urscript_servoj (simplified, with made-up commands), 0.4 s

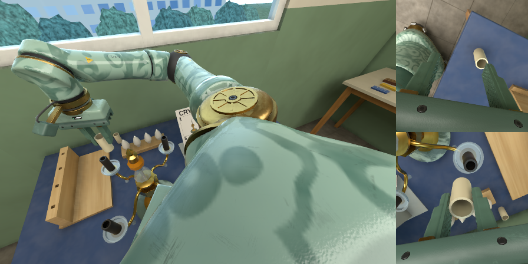R joints 81 59 -65 119 -139 133 76, 406 -278 311, 1 -1 -100, 92 39 0, 27. L joints 81 30 -87 84 -133 102 72, 517 151 169, -1 0 -100, 76 -65 0, 58. Torso joints 378. Base. Head -76 47. Camera 71 -78 635, 16 -67 -73, -97 -24 0
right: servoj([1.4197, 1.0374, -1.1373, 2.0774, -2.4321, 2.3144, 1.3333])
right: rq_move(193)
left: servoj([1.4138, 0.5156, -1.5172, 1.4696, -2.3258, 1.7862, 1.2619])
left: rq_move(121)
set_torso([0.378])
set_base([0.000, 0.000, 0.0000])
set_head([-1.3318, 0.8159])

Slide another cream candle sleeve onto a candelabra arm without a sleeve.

right: servoj([1.4302, 0.9256, -1.1590, 2.0894, -2.4391, 2.3282, 1.3580])
right: rq_move(255)
left: servoj([1.3039, 0.2802, -1.5435, 1.1968, -2.3583, 1.6435, 1.2123])
set_head([-1.3304, 0.8166])
